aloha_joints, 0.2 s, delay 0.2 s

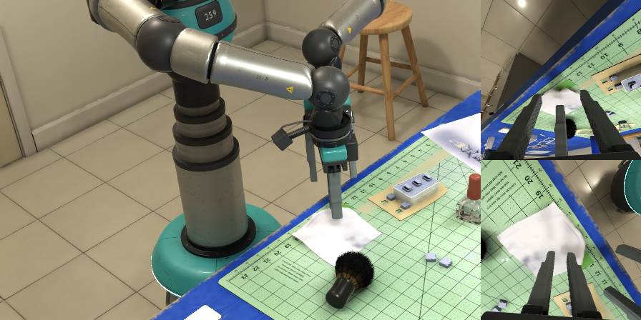R joints 93 24 -111 62 102 -73 -12, 526 -139 802, 1 1 -100, -75 67 0, 18. L joints 78 22 -93 99 56 -58 42, 469 -78 816, 40 -37 -84, 68 73 0, 59. Torso joints 155. Camera 1227 -923 1571, -65 54 -53, 69 72 -10
[1.360, 0.386, -1.617, 1.729, 0.982, -1.018, 0.725, 0.74, 1.617, 0.418, -1.934, 1.087, 1.778, -1.270, -0.210, 0.22, 0.155]

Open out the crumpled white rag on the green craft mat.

[1.352, 0.427, -1.616, 1.786, 0.958, -1.010, 0.735, 0.74, 1.572, 0.390, -1.940, 1.064, 1.762, -1.250, -0.136, 0.22, 0.155]
